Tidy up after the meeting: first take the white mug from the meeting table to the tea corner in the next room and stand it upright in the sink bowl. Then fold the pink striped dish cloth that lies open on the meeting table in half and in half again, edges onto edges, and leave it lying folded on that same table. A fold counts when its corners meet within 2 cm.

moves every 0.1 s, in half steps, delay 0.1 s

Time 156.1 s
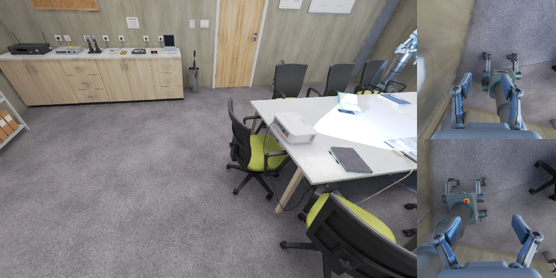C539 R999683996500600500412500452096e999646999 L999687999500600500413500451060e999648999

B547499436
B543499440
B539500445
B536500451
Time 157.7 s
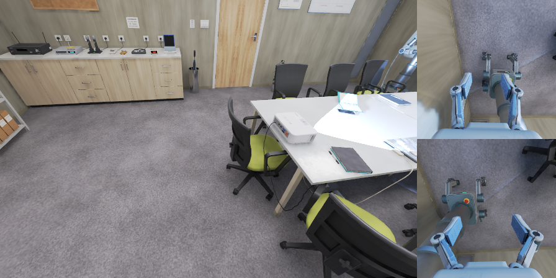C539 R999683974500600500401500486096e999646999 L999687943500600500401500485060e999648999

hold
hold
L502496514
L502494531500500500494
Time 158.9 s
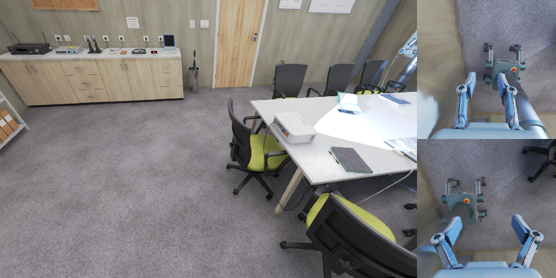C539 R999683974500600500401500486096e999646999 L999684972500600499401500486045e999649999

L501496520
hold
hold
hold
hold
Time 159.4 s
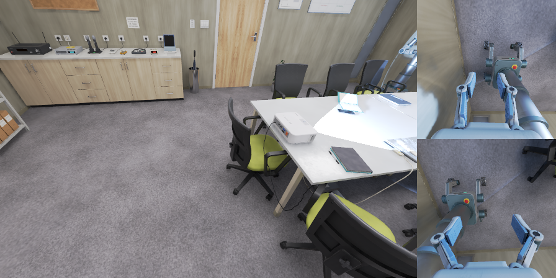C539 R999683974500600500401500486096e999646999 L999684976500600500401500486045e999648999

E500502
E500518
E500545
E500569
E500576
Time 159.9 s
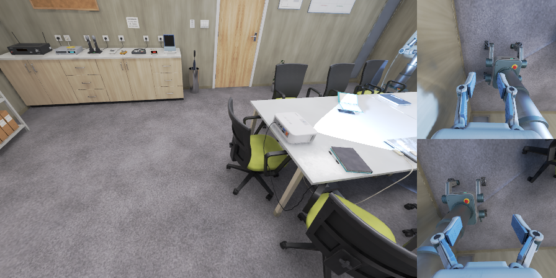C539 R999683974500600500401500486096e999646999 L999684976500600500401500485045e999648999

E500558
hold
hold
hold
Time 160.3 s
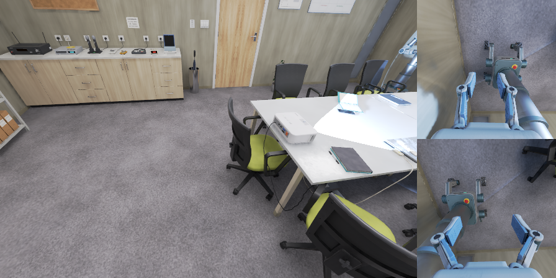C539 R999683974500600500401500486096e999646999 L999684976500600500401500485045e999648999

hold
hold
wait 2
B504500500
B514501501
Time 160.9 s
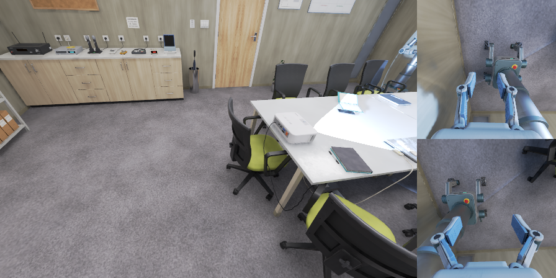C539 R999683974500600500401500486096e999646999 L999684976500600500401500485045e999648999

B528501502
B541502503
B551502503
B557503503
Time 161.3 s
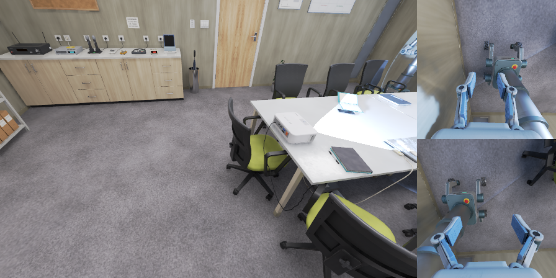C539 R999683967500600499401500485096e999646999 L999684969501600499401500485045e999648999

L502500498 B562503504
B564503504
B562502504
B557502504
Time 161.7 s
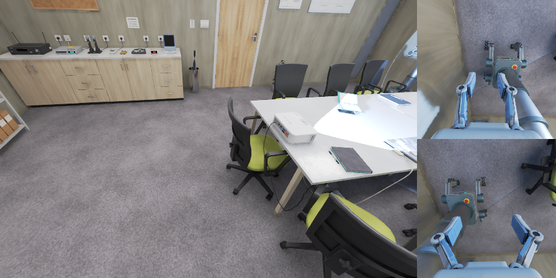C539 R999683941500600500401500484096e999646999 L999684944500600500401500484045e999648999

B549502503
B540502502
B528501502
B514501501
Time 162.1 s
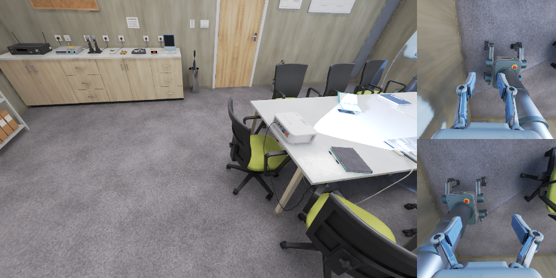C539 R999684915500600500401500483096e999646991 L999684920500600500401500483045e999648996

B505500500
B504500500
B509500500
B514500500
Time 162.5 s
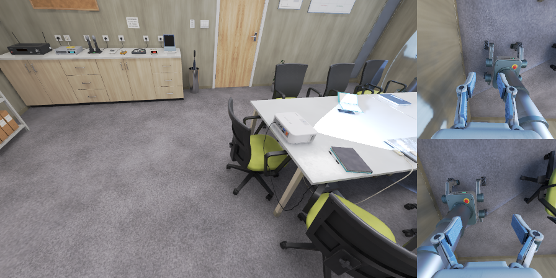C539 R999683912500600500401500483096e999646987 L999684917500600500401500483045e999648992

B520500500
B525500500
B530500500
B534500500
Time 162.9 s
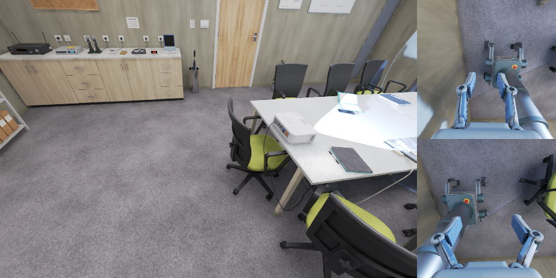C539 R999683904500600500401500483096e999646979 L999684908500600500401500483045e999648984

B539500500
B543500500
B547500499
B550500499
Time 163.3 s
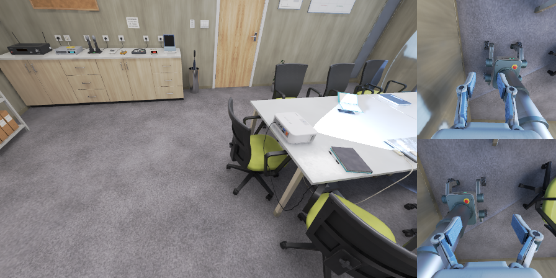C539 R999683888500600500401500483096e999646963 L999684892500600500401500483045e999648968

B554500500
B558500500
B561500500
B564500500
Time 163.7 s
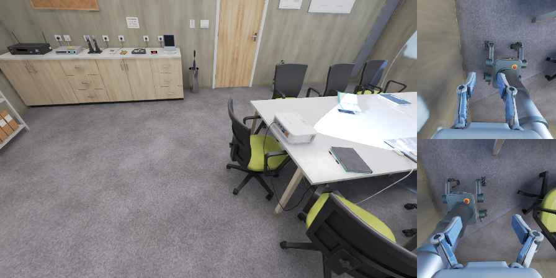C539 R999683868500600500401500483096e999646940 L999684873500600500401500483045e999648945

B567500500
B569500499
B570500499
B572500500
